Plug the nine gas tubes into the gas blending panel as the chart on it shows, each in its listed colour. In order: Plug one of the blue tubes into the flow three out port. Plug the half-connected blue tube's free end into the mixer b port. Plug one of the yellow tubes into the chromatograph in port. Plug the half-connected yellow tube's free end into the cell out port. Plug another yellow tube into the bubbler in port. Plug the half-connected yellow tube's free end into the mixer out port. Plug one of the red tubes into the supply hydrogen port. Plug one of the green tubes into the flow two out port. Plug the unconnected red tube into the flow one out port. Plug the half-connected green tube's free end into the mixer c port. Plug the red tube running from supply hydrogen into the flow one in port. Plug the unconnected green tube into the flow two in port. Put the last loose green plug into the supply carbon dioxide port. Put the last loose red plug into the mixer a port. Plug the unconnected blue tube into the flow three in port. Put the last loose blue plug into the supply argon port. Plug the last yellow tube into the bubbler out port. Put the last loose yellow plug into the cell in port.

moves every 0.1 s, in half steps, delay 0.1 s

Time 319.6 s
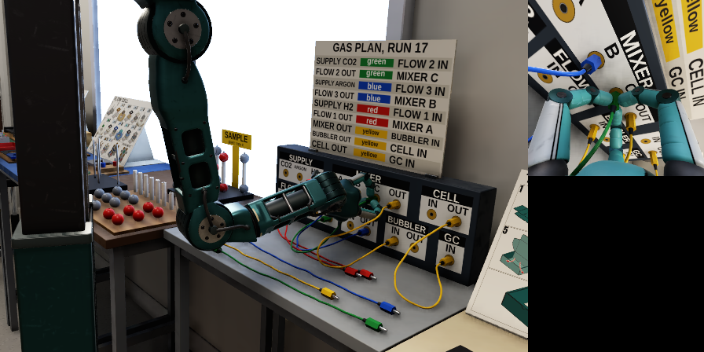C513 R567576547578512561557447438012t500485636i511506635m487508636e473569475

R509500508t500510494i488493491m513492491
R505500503t500500501i499500500m501500500
R501500501t500499500i501500500m499500500
R500500500t500498500i501501500m499501500
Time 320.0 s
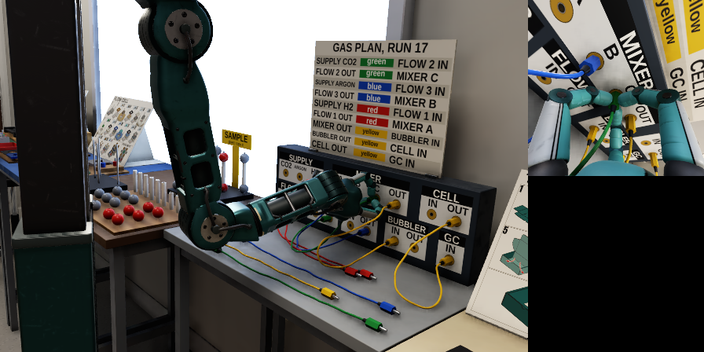C513 R567576547578512562557447438014t500484637i511506635m486508636e473569474

R500500500t500498499i502501500m498501500
R499500499t500497500i503501500m498501500
Rt500493500i507504500m494504500
Ri507504500m495503500
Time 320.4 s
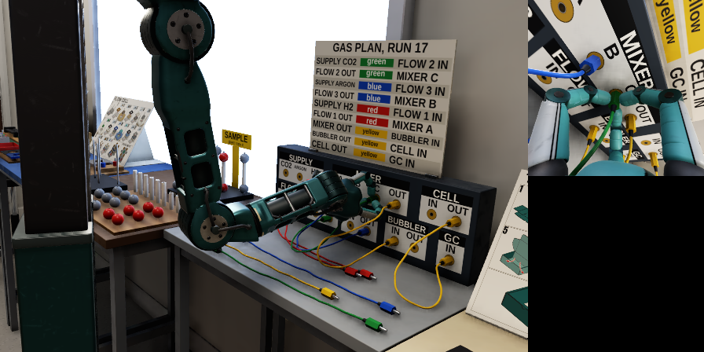C513 R567576547578512562557447438018t500481636i513508635m484509636e472569474

Rt500496500i506503501
hold
hold
R485498489500506500500
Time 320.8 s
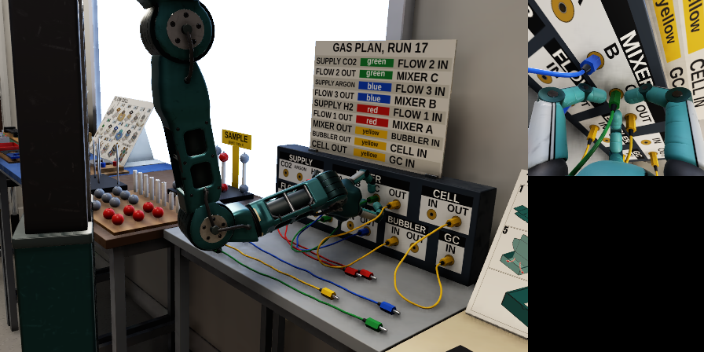C513 R567576547578512562557447438030t500476636i520511636m480512636e472569474

R469496477500512500500t500501500
R462494472500514500500
R462492472500512500500
R465494472500508500500
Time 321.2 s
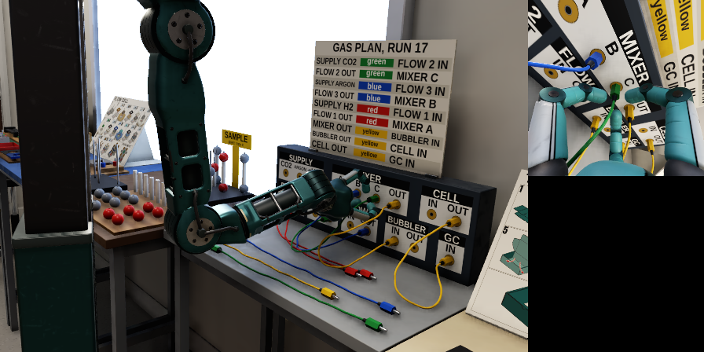C513 R561575542582513555552447434030t500477636i520511636m480512636e463570470

R466494474
R462486469501504501500
R461480465502506506500
R471478467502516514500
